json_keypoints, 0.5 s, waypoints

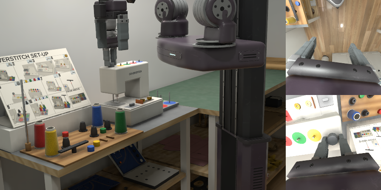R 257 -507 283, 0 0 -100, 80 60 0, 33. L 374 176 433, 0 1 -100, -40 92 1, 94. Base. Camera 581 1255 537, -25 -94 -23, -96 27 -3
{"right": {"points": [256.4, -506.7, 403.4, 235.3, -523.0, 283.4, 278.1, -491.2, 283.4]}, "left": {"points": [374.4, 174.8, 553.5, 351.6, 227.9, 433.9, 396.7, 123.3, 433.1]}, "base": [0.0, 0.0, 0.000]}

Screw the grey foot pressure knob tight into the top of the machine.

{"right": {"points": [251.3, -506.0, 405.1, 230.4, -524.4, 285.0, 272.9, -486.9, 285.3]}, "left": {"points": [374.1, 181.5, 552.6, 351.3, 233.9, 432.7, 396.5, 129.2, 432.6]}, "base": [-0.1, 0.4, 0.001]}
